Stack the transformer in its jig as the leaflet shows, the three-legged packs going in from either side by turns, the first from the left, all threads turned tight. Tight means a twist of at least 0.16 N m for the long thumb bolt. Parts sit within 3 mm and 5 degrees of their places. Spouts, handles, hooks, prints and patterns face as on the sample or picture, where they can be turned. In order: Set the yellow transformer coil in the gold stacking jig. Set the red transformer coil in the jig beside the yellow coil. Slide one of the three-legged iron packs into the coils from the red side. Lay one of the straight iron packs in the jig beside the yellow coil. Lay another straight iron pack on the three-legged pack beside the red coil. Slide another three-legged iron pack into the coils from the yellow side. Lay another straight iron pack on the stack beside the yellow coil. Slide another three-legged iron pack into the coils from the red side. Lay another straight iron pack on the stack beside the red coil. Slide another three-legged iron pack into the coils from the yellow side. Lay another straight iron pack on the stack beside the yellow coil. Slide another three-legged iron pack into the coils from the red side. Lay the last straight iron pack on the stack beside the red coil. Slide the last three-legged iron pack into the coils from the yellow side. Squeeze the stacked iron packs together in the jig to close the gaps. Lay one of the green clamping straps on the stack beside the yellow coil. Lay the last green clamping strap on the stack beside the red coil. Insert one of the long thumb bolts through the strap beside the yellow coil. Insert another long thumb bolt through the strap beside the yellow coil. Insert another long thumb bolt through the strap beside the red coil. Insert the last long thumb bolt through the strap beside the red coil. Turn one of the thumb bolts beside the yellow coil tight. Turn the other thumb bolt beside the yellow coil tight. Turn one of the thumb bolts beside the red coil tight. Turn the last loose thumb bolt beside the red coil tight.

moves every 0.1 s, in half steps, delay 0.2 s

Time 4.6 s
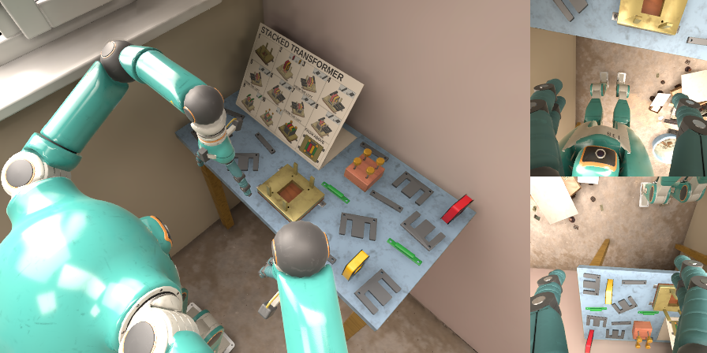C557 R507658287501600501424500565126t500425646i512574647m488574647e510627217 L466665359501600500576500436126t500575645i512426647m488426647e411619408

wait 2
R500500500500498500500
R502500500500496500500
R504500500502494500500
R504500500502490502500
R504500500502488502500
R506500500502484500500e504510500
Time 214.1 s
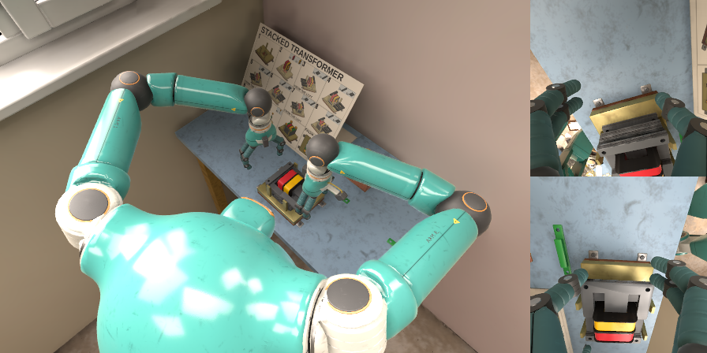C557 R524703360501600501434501425073t500455646i512545647m488545647e587649321 L487706401500600500593500537089t500554645i512447647m488448646e414631396

R485500517t500492500m500507500
R485500517t500495500
R485500515m500502500
R489500509m500501500
hold
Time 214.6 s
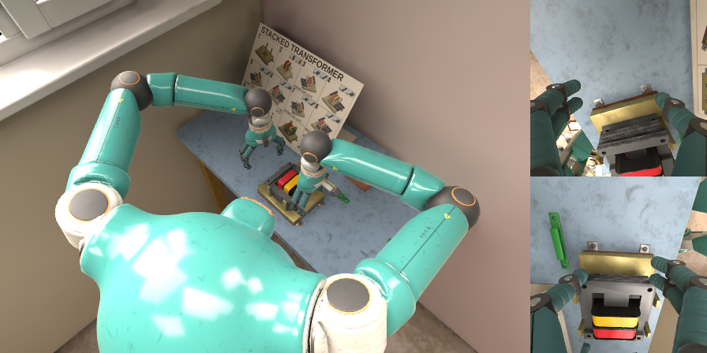C557 R520703364501600501434501425077t500453646i512546647m488547647e583650325 L487706401500600500593500537089t500554645i512447647m488448646e415631396

hold
hold
R504490496 L506484492500512500500t500508500i500492500m500492500
R508482492500502500500t500504500i500496500m500496500 L515468483500526500500t500517500i500484500m500483500
R521486487500510500500t500512500i500489500m500488500 L524456473500540500500t500518500i500485500m500484501
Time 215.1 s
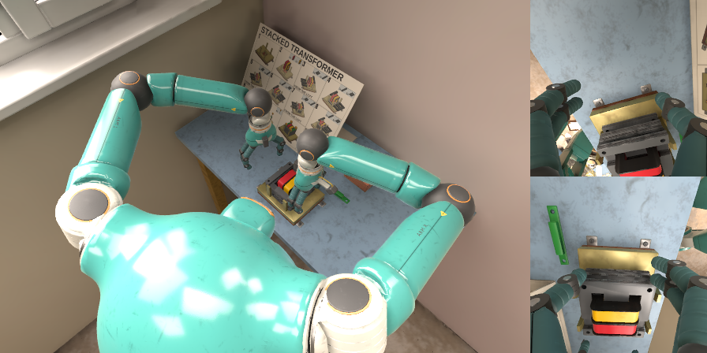C557 R519703365501600501434501425078t500452646i512547647m488547647e582650326 L487706401500600500593500536089t500554646i512447647m488448646e415631396

R533496482500518500500i500489500 L528454468500548500500t500513500i500487499m500487500
R552502471500532502500t500510500i500490500m500490500 L526462471500544500500t500507500m500493500
R568506462498544502500t500512498i500490499m500490499 L523472475500538500500
R581510457498550502500t500502500i500497500m500497500 L526480471500542500500t500501500m500499500
R585510453498554502500t500510498i500492499m500492499 L528484468500548498500i500499500
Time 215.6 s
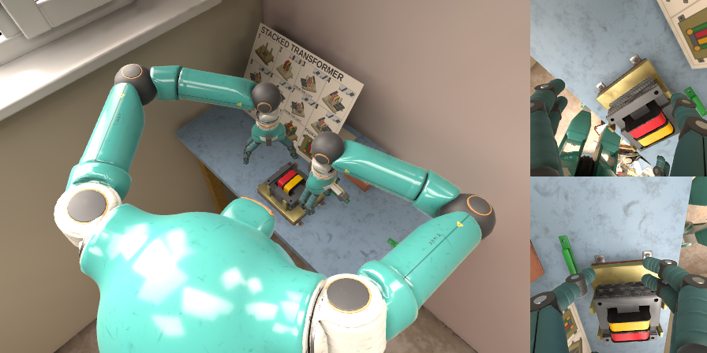C557 R531701358500600501418500443052t500466645i512534647m488534647e592648315 L494695393500600500600500495126t500574646i512428646m488427647e420626395

R587510451498556502500t500497500i500502500m500502500e548476403 L528490466498548498500t500499500
R587510453498556500500t500497500i500502500 L526496469498544500500
R589512455500554500500 L526498471500542500500
R587516453500554502500 L524500473500542500500
R587516453500554502500 L524504473500542500500
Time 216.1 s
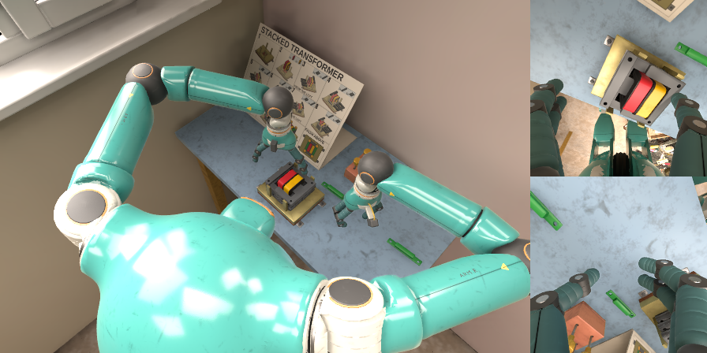C557 R552704347499600500401499486048t500467645i512532646m488532646e602643294 L501692385501600500590499457126t500574646i512427646m488427647e426625395

R585518453498554502500 L521510475500538500500
R583518455500552502500 L517520479500530498500
R576516458500550500500 L513530485498522498500
R562512467500540500500 L507522490498512500500
R543510476500528500500 L502508496500504500500
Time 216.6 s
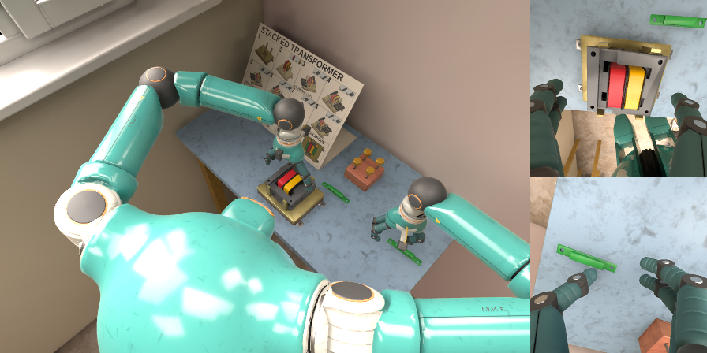C557 R578709333497600502409497541051t500466645i512533647m488533646e606631264 L507696378501600499569499428126t500574646i512427646m488427647e434628393

R523504487500514500500
R506502496
hold
R500500500
L500504500
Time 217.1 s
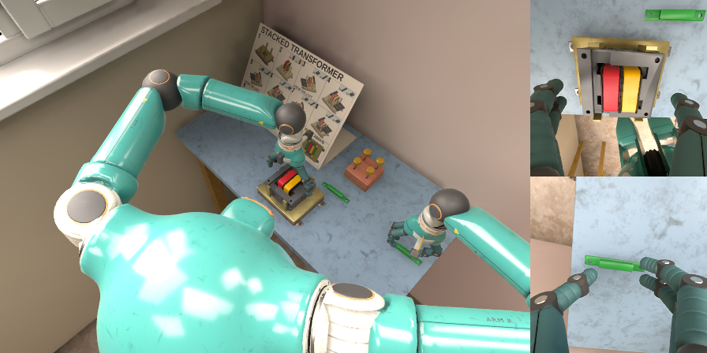C557 R584710329497600502415496552051t500466645i512533647m488533646e605628260 L507697378501600499568499427126t500574646i512427646m488427647e434629393

L500518500
L500534500
L502542500502500500500
L502544498
L500544498502500500500
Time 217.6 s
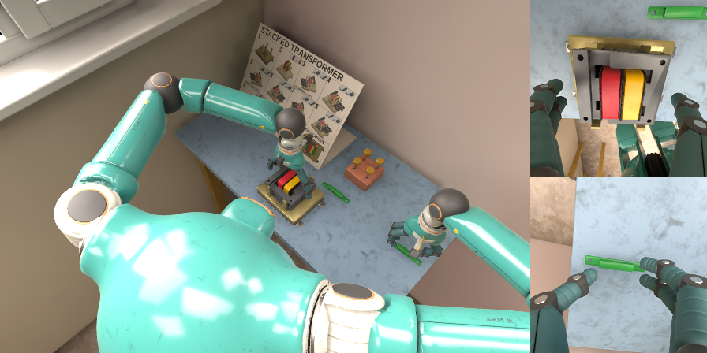C557 R584710329497600502415496552051t500466645i512533647m488533646e605628260 L507704378501600500568499427126t500574646i512427646m488427647e435632393

L500540500502500500500
L502524500
L500508500
L500500500
hold
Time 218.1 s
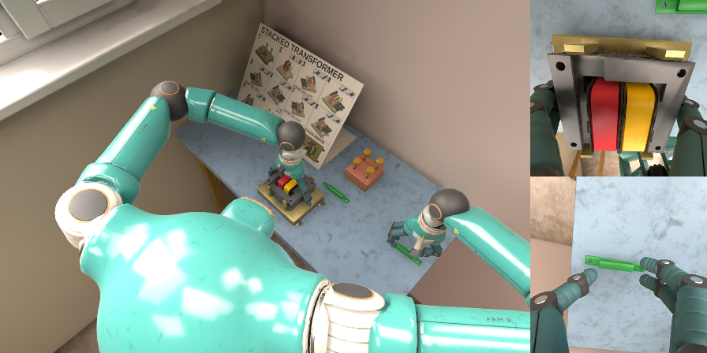C557 R584710329497600502414496552051t500466645i512533647m488533646e605628260 L507712378501600501568500427126t500574646i512427646m488427647e436637393

L500502500
L500510498
L502518498e506504498
L502516500
L500506500
R500500500
Li500505500m500504500
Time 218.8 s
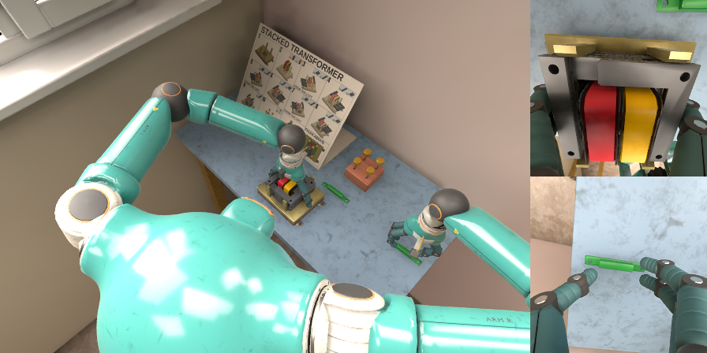C557 R584710329497600502415496552051t500466645i512533647m488533646e605628260 L508714378501600501568500427126t500574646i512427646m488427647e437638392

Li500513500m500512500
Lm500512500
Li500512500m500512500
Li500512500m500512500
Li500512500m500512500
L502502500500500500500i500501500m500501500
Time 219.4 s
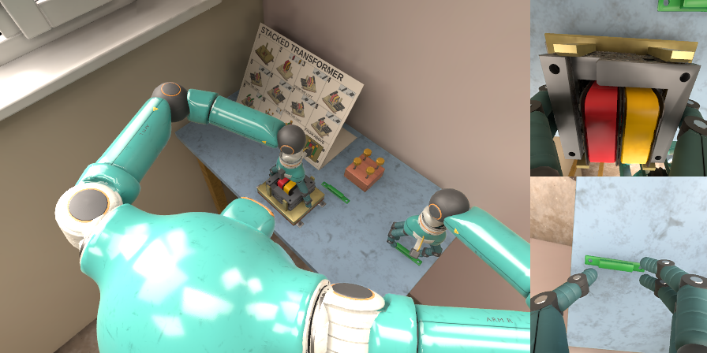C557 R584710329497600502414496552051t500466645i512533647m488533646e605628260 L507714378501600501568500427117t500574646i512440646m488439646e437638392

Lt500485504i500509501m500508501
Lt500471506i500520501m500519501
Lt500460505i500530500m500529500
Lt500464503
Lt500463497i500527497m500526497
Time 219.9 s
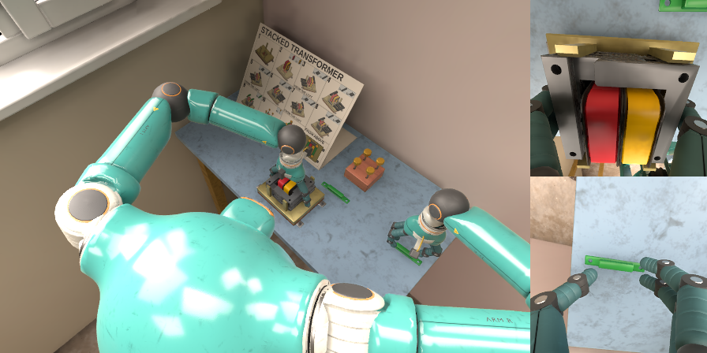C557 R584710329497600502415496552051t500466645i512533647m488533646e605628260 L508714378501600501568500427100t500565648i512448647m488448647e437637392

Lt500466495i500527495m500526496
Lt500468494i500529494m500528495
Lt500466493i500532493m500531494
hold
Lt500476498i500522497m500522497
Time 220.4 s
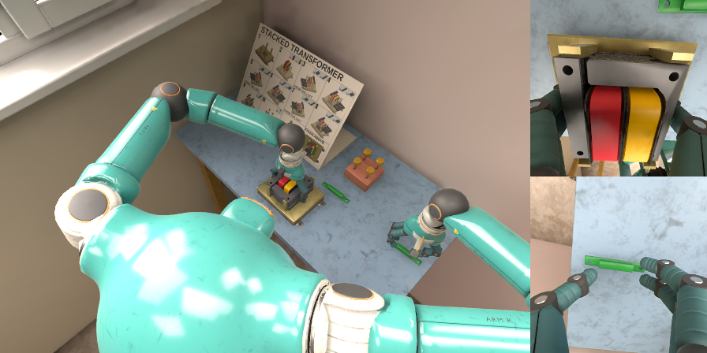C557 R584710329497600502415496552051t500466645i512533647m488533646e605628260 L507714378501600501568500427080t500553648i512456647m488456647e436637393

L502504496t500493501i500506500m500506500
Lt500501501i500498500m500498500
Lt500502501i500497500m500497500
Lt500503501i500497500m500497500
Lt500504500i500495500m500495500
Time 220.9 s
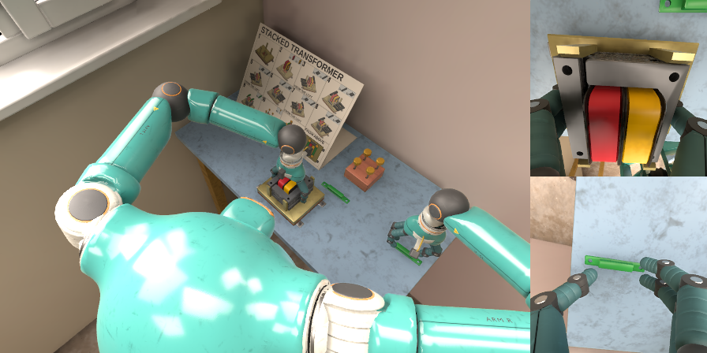C557 R584710329497600502414496552051t500466645i512533647m488533646e605628260 L508714378500600501568501427084t500555647i512454647m488454647e437637392

Lt500513499i500484500m500484500
Lt500514497i500482499m500482499
Lt500513497i500482499m500482499
Lt500508497i500489498m500489498
L500498500t500505498i500498500
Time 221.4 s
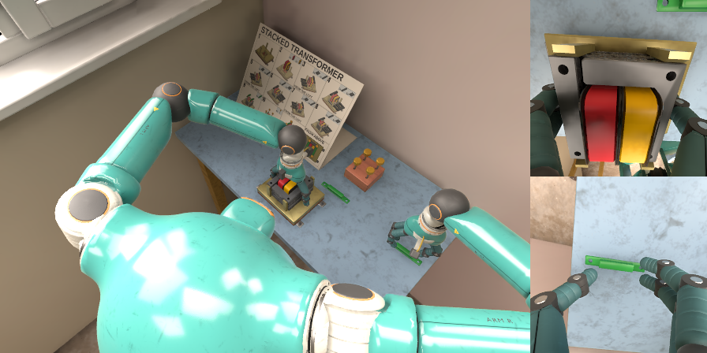C557 R584710329497600502415496552051t500466645i512533647m488533646e605628260 L508714377500600501568501427110t500566646i512439647m488439647e437637392

L500490500t500501499i500505500m500503500
L500482500t500492501i500502501m500502501
L500480500t500484503i500506502m500508503
L500482500t500493501i500503500m500505500
L500488500t500493502i500508501m500508501
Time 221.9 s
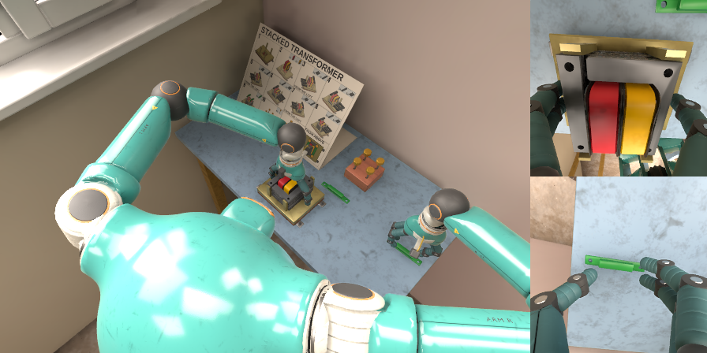C557 R584710329497600502414496552051t500466645i512533647m488533646e605628260 L507712378501600501568500427116t500567644i512435647m488434646e436637393

Lt500485503i500515502m500515502
Lt500502500i500499500m500499500
Lt500498500i500503500m500504500
Lt500489499i500510499m500511499
Lt500497499i500505499m500505499
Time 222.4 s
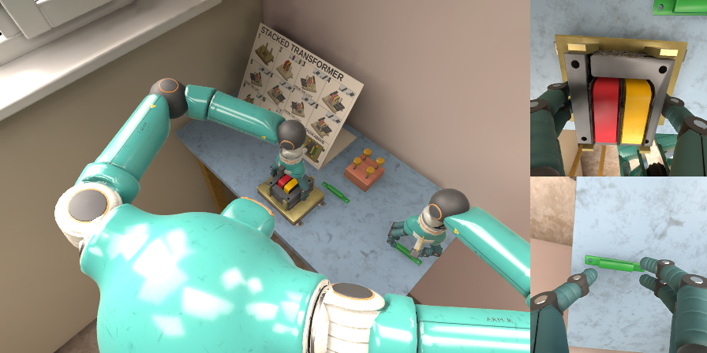C557 R584710329497600502415496552051t500466645i512533647m488533646e605628260 L508710378501600501568500427093t500555647i512445648m488445648e436635393

Lt500492499i500508499m500509499
Li500502500m500503500
Lt500481499i500512500m500513500
Lt500468495i500522498m500523498
Lt500467495i500524498m500524498
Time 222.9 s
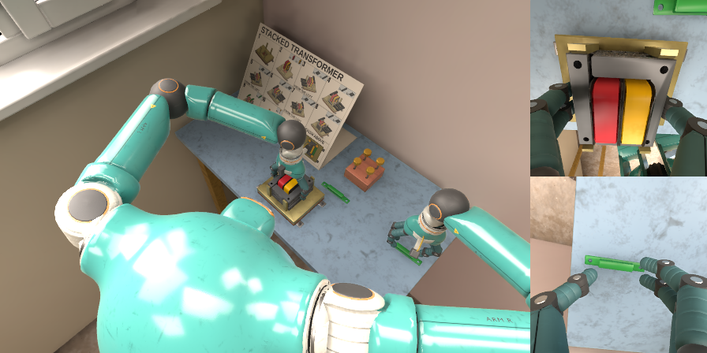C557 R584710329497600502415496552051t500466645i512533647m488533646e605628260 L507710378501600501568500427083t500551646i512451647m488451647e436635393

Lt500464492i500528496m500529496
Li500529496m500529496
hold
Lm500529496
hold
Li500528496
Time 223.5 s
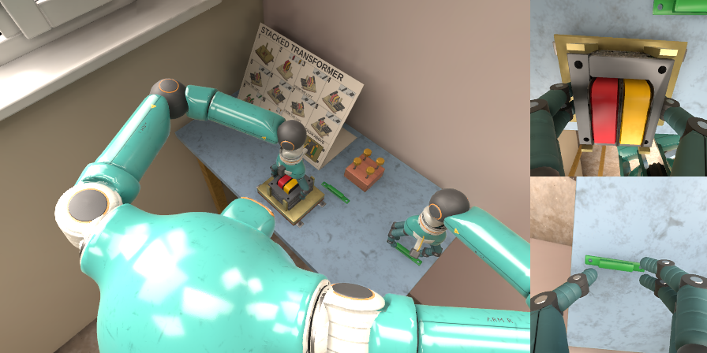C557 R584710329497600502415496552051t500466645i512533647m488533646e605628260 L508710377500600501568500427079t500548645i512452647m488452647e436635393

hold
hold
hold
hold
hold
hold
hold
hold
hold
hold
Lt500464493
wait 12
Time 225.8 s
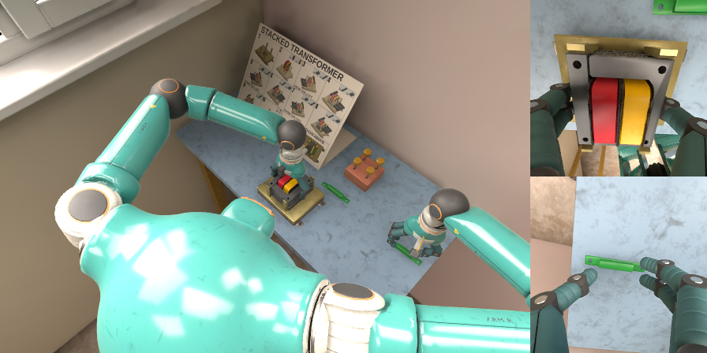C557 R584710329497600502415496552051t500466645i512533647m488533646e605628260 L508710377501600501568500427079t500548645i512452647m488452647e436635393

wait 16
Lt500478498i500517499m500518499
Lt500496500i500503500m500503500
Lt500501500i500499500m500499500
Lt500502500i500498500m500497500
Lt500503500i500497500m500497500
Lt500506500i500494500m500494500
Lt500512500i500489500m500490500
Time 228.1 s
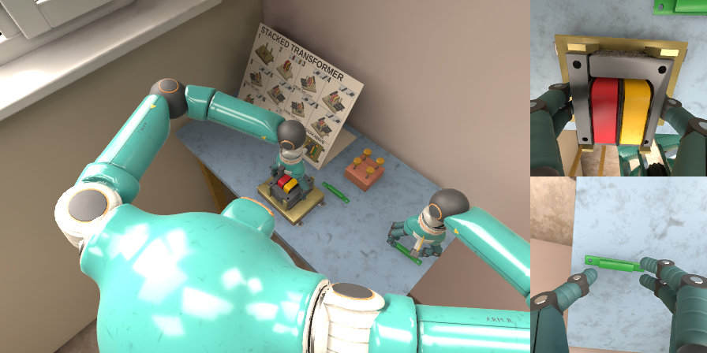C557 R584710329497600502415496552051t500466645i512533647m488533646e605628260 L507710378501600501568500427084t500551645i512450647m488450647e436635393

Lt500509500i500492500m500492500
Lt500505500
hold
hold
hold
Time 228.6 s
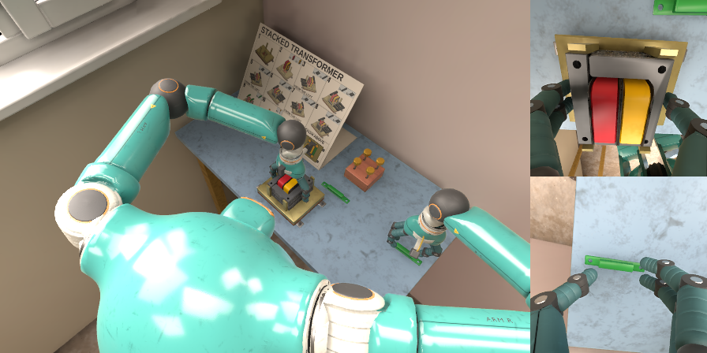C557 R584710329497600502415496552051t500466645i512533647m488533646e605628260 L508710378501600501568500427104t500561646i512441647m488440647e436635393

L500498500
L500490500
L500482500
L500480500
L500484500
hold
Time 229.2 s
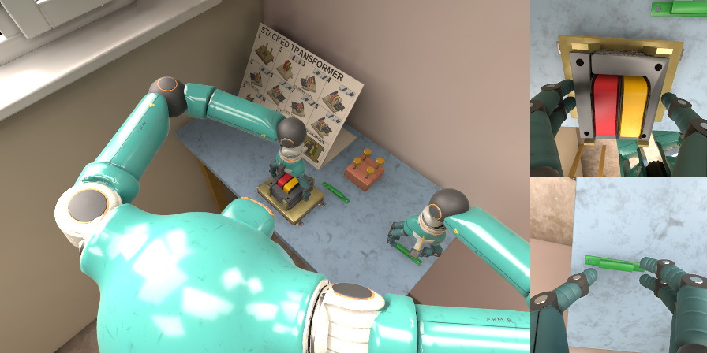C557 R584710329497600502414496552051t500466645i512533647m488533646e605628260 L507707377501600501568500427104t500561646i512441647m488440647e436634393

L500498500
Lt500496500i500501500m500501500
Lt500488500i500509500m500510500
Lt500488500i500511500m500511500
Lt500491500i500511500m500511500
Lt500495500i500511500m500511500
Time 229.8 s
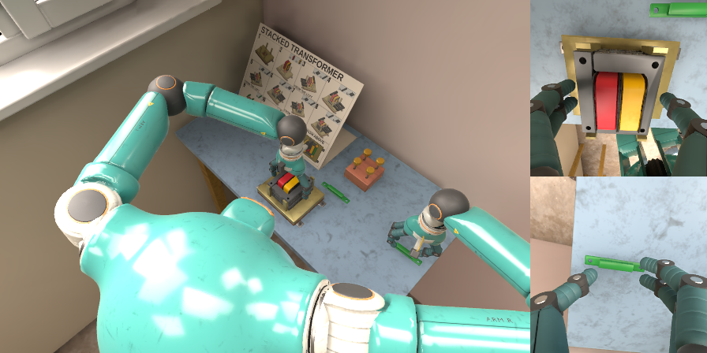C557 R584710329497600502415496552051t500466645i512533647m488533646e605628260 L507706377501600501568500427093t500555646i512445647m488445647e436633393

Lt500506500i500499500m500500499
Lt500495501i500506500m500506500
Lt500480499i500514499m500514499
Lt500466496i500526497m500526498
Lt500469496
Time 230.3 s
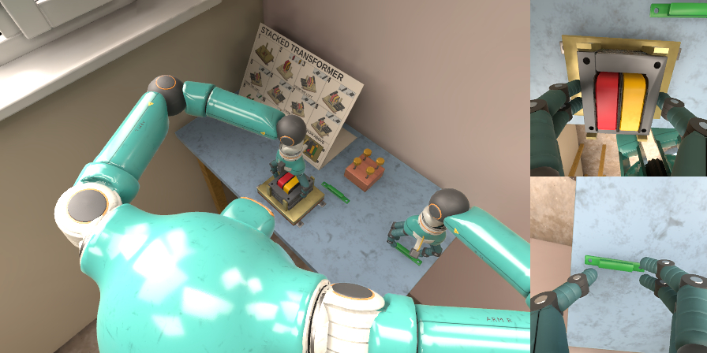C557 R584710329497600502415496552051t500466645i512533647m488533646e605628260 L507706377501600501568500427083t500552646i512452647m488452647e436633393

Lt500464493i500531495m500531495
hold
hold
hold
hold
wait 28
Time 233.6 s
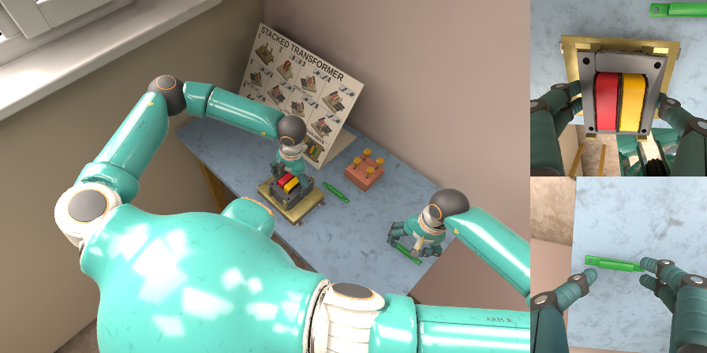C557 R584710329497600502415496552051t500466645i512533647m488533646e605628260 L507706377501600501568500427079t500550646i512453647m488453647e436633393

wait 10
Lt500481499i500515499m500515499
Lt500501500i500500501m500500501
Lt500501500i500499500m500499500
Lt500502500i500497500m500497500
Lt500503500i500497500m500497500
Lt500505500i500494500m500494500
Lt500504500m500495500
Lt500501500
hold
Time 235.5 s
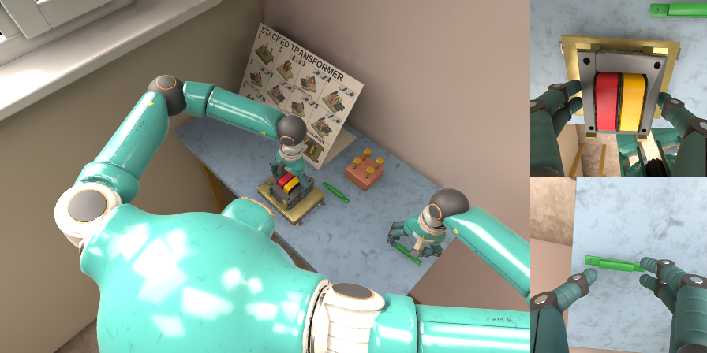C557 R584710329497600502415496552051t500466645i512533647m488533646e605628260 L508706377501600501568500427092t500556646i512447647m488447647e436633393

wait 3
L500514500
L500530500
L500538500
L502534502
L500522502498500500500
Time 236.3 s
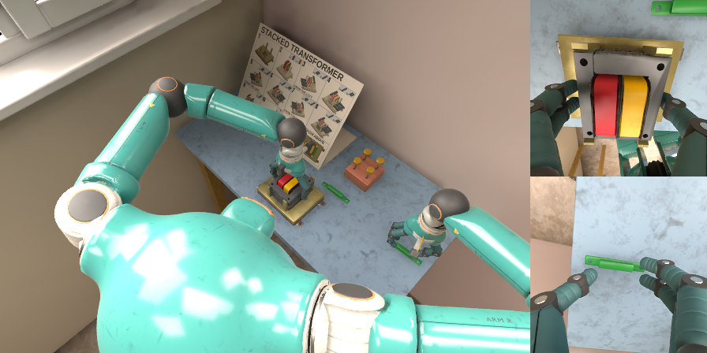C557 R584710329497600502415496552051t500466645i512533647m488533646e605628260 L507710377500600501568500427093t500556646i512446647m488446647e436636393

L498508504
L496500504
L496500504
hold
L498500502t500499500
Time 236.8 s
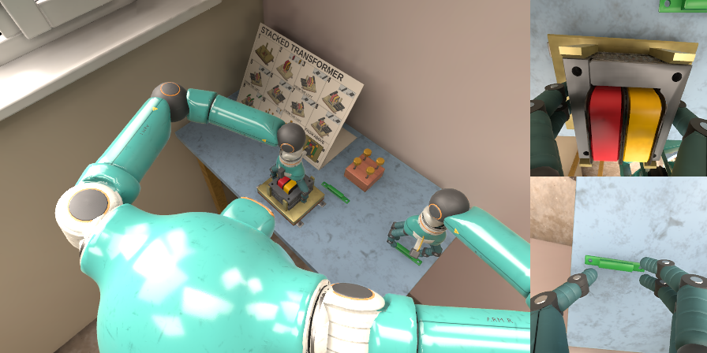C557 R584710329497600502414496552051t500466645i512533647m488533646e605628260 L507714378500600500568500427093t500556646i512446647m488446647e436638393

Lt500498500
hold
Lt500497500
L498500502
L498498504
Lt500496500
hold
hold
L498500502t500495501
Lt500494501
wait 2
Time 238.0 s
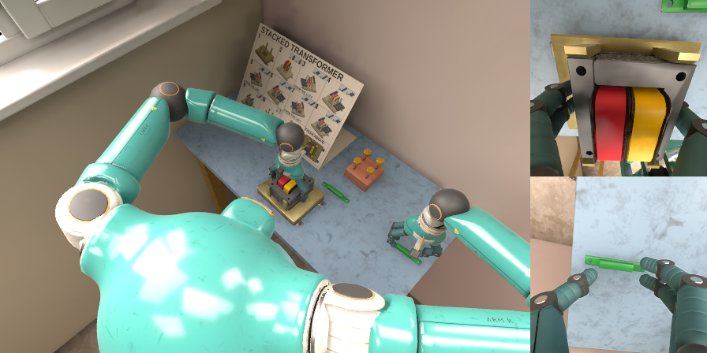C557 R584710329497600502415496552051t500466645i512533647m488533646e605628260 L507714379500600500568500427094t500557645i512446647m488446647e435638393

L496500504t500494500
hold
L496500504t500494500
hold
hold
hold
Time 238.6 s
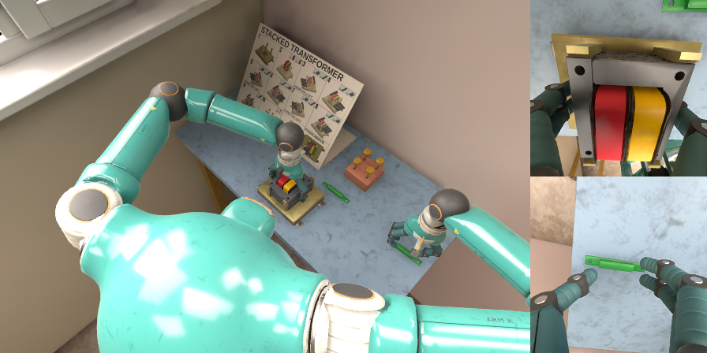C557 R584710329497600502415496552051t500466645i512533647m488533646e605628260 L506714379501600500568500427093t500556645i512446647m488446647e435638393

hold
Lt500494501
hold
L500500502
L502500500
L502500498t500494500
L502500498
L502500496t500496500
L504500496
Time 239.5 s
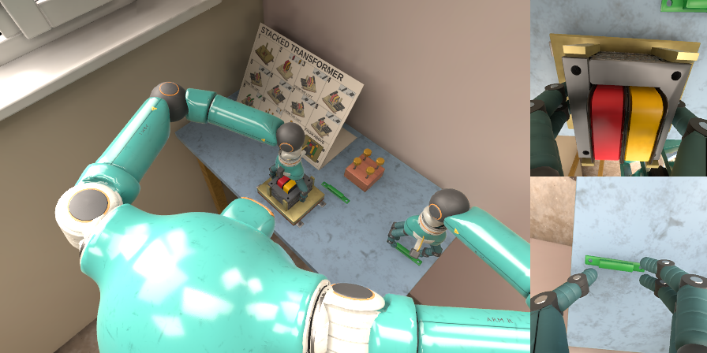C557 R584710329497600502415496552051t500466645i512533647m488533646e605628260 L507714378500600500568500427090t500553646i512446647m488446647e436638393

L504500496t500498500
L504500496t500499500
L504498496t500502500
L504498496t500504500
Lt500504500
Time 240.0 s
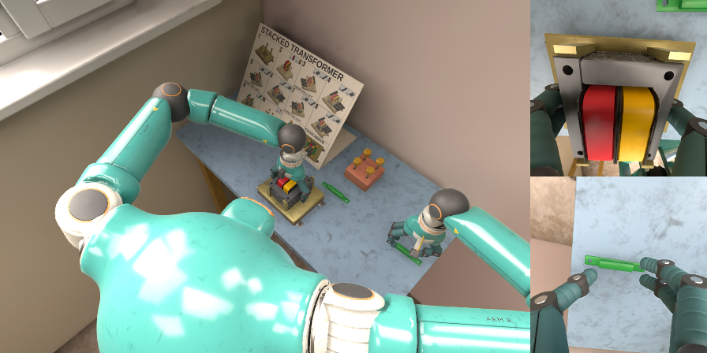C557 R584710329497600502414496552051t500466645i512533647m488533646e605628260 L508714377500600500568500427088t500551646i512446647m488446647e437638392

Lt500503500
Li500501500m500501500
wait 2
L502502498
hold
Lm500502500
L502500498i500502500
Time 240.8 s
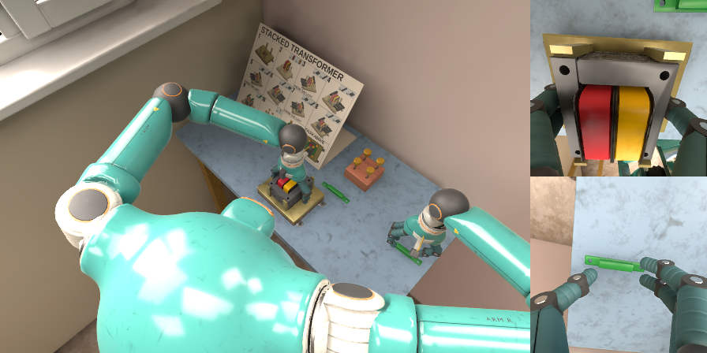C557 R584710329497600502414496552051t500466645i512533647m488533646e605628260 L508714377500600500568500427093t500555646i512445647m488445647e437638392

hold
L500500498i500503500m500503500
hold
L502500498
L504500496i500503500m500504500
hold
Li500504500
hold
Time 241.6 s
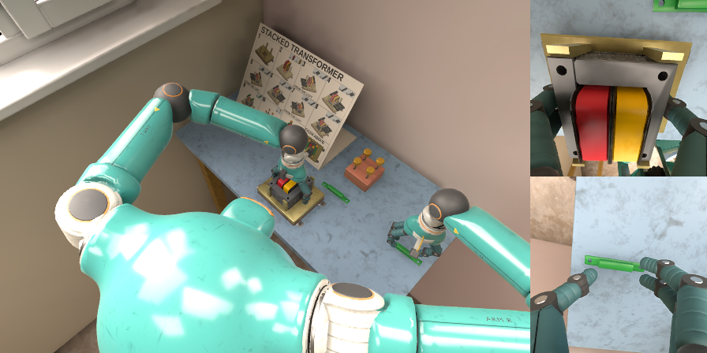C557 R584710329497600502414496552051t500466645i512533647m488533646e605628260 L509714377500600500568500427093t500555646i512444646m488444646e438638392

Li500504500
R500506500 Li500504500m500504501
R502526498 Lm500505501
R504540496 Li500504500
R504536498
R502526500
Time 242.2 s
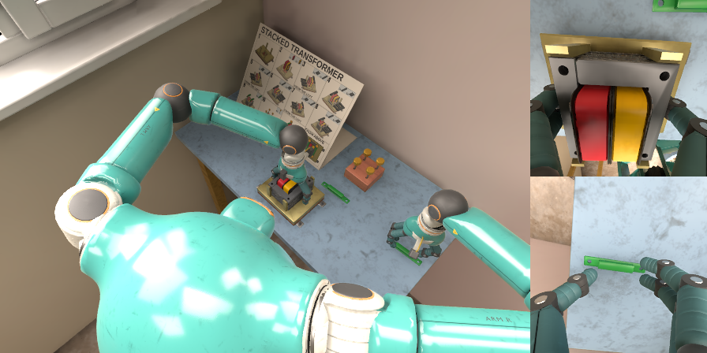C557 R584713329497600502415496552051t500466645i512533647m488533646e605629260 L509714377500600500568500427092t500555646i512446646m488445646e438638392

hold
Li500504501
Rt500501500i500498500m500499500
Rt500509500i500490500m500490500
Rt500511500i500488500m500489500
Rt500502500i500499500m500499500
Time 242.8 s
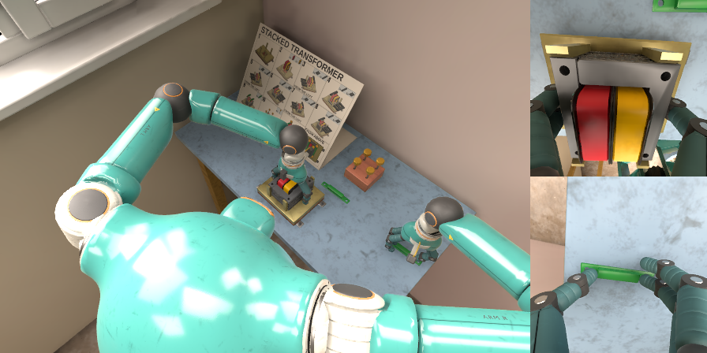C557 R584719329497600502414496552051t500466645i512533647m488533646e605632261 L509714377500600500568500427092t500555646i512446646m488446647e438638392

Rt500503499i500499499m500497499 Lm500503500
Rt500503499 Li500503500
Rt500505499i500498499m500495499
Rt500505499i500498500 Li500502500
Rt500506499i500497500m500494499
Rt500506498i500497499
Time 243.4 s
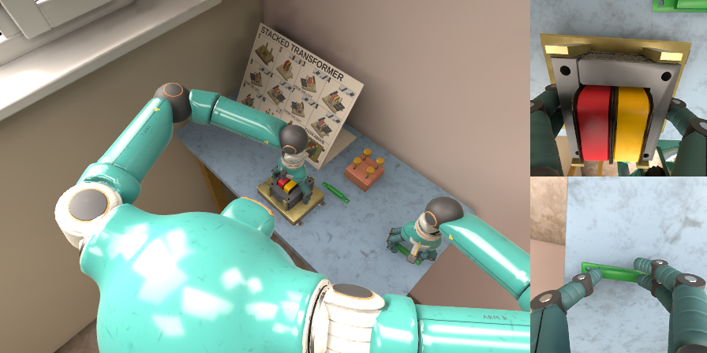C557 R584718329497600502414496552038t500472645i512525646m488529646e605632261 L509714377500600500568500427091t500555646i512447647m488447647e438638392

R500494500i500497499m500493498 L498498502
R500484500500500502500t500506498 L494496506
R490470507500494502500i500498499m500492498 L494480506i500501501m500501501
R475460517500484500500t500507498i500498500m500491498 L496460504i500499500m500499500
R452460529500470500500t500508498i500497500m500490498e502506536 L498448502i500498500m500498500
R432470540500456500500t500509497i500497499e505522554 L498446500
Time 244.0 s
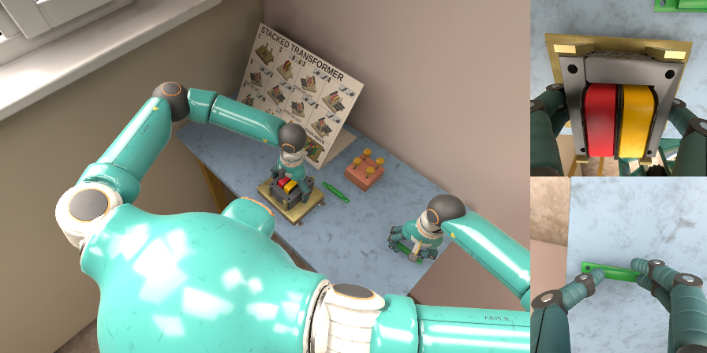C557 R583714330496600502413496549034t500475644i512521645m488529646e605631262 L508711377501600500568500427090t500555646i512448647m488448647e436635393

R419474547500448500500t500510497i500497499m500489497 L498444500
R415476549500446500500t500510497m500488497 L496446500t500498500i500501500m500501500
R415474551502446500500t500511496i500498499m500487496 L474446493500502500500t500489500i500510500m500510500
R415476549502446500500t500512496i500498499m500486496 L443456481500504502500t500487500i500512500m500511500
R415476549500446500500i500497499m500485496 L427472476500504502500i500512500m500511500
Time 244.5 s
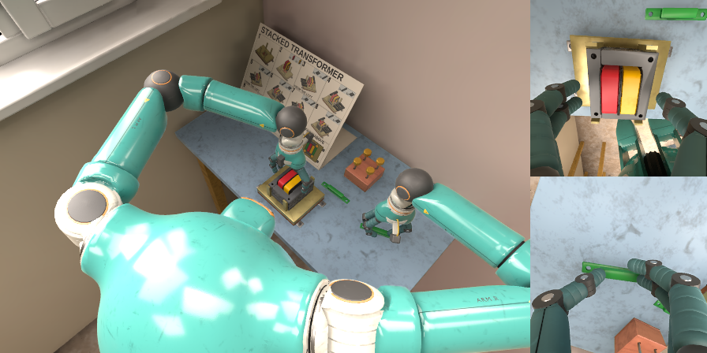C557 R563706342496600500400496507031t500476644i512518644m488530647e605640282 L507696377501600500568500427090t500554646i512447647m488447647e433627394

R415474551500446500500t500513496m500484496 L425486480500504500500i500512500m500512500
R415476551500446500500t500513495 L429500486500506500500t500497500i500505500m500510500
R415476551502448500500t500514495i500498500m500482495 L432506492498506502500t500496500i500505500m500505500e438492502
R417476549502448500500t500514495i500498500 L442508507498506502500i500504500m500504500
R419476547500448500500t500515494i500497499m500481494 L453506521500508500500t500496500i500504500
